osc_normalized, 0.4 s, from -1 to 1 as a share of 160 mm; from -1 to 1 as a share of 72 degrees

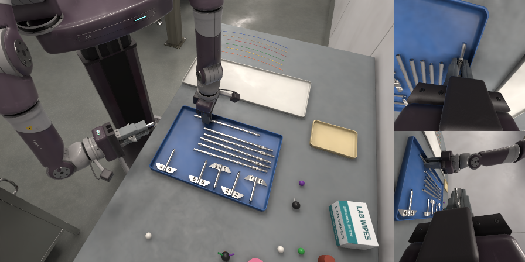R 431 -96 170, 10 99 0, -13 2 99, 9. L 414 142 19, -1 0 -100, -56 83 1, 13. Base. Camera 829 -187 717, -46 32 -83, 57 82 0

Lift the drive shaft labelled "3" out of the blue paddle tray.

[0.000, 0.000, 0.000, 0.000, 0.000, 0.000, 1.00, -0.003, 0.000, -0.028, 0.000, 0.000, 0.000, 0.72, 0.000, 0.000, 0.000]
